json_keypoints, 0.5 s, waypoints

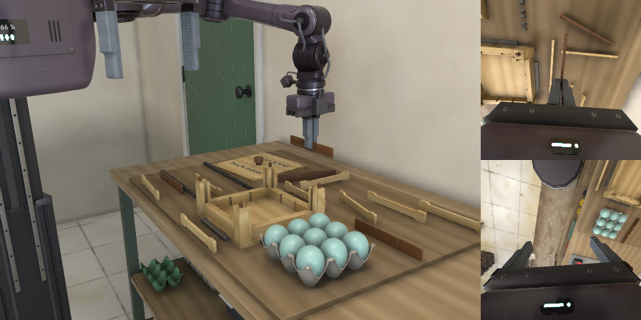R 441 6 381, 1 -1 -100, 0 100 -1, 110. L 324 553 149, 0 1 -100, 35 94 2, 3. Base. Camera 889 -352 416, -63 72 -28, 76 65 -3
{"right": {"points": [439.6, 6.7, 500.7, 440.7, -59.0, 381.0, 440.3, 71.0, 380.3]}, "left": {"points": [323.6, 551.7, 269.5, 328.2, 564.3, 149.7, 320.0, 542.5, 149.3]}, "base": [0.0, 0.0, 0.000]}

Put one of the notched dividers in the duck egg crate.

{"right": {"points": [439.6, 6.8, 500.7, 440.6, -58.9, 381.0, 440.2, 71.1, 380.3]}, "left": {"points": [320.7, 415.0, 249.0, 324.5, 425.0, 129.1, 317.7, 406.2, 129.0]}, "base": [-0.2, 0.0, 0.000]}
